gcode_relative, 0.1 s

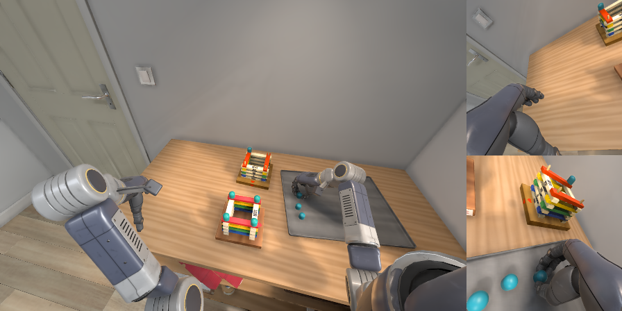R 507 -410 22, 0 0 -100, 93 36 0, 13, tips 15 33 124, 24 61 125, 6 60 124, -9 40 60, -21 39 54. L 456 143 203, 0 0 -100, -99 12 0, 96, tips 15 12 123, 21 -106 124, 4 -106 125, -13 -107 122, -28 -104 102. Base. Camera 116 -22 626, 75 -19 -64, -24 -97 0

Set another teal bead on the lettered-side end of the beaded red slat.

T1 G91 G1 X0.1 Y0.2 Z4.5 A0.0 B0.0 C0.0 S0.0
T1 M100 (thumb) 0.0 0.9 -0.9
T1 M100 (index) -0.4 -1.2 -0.2
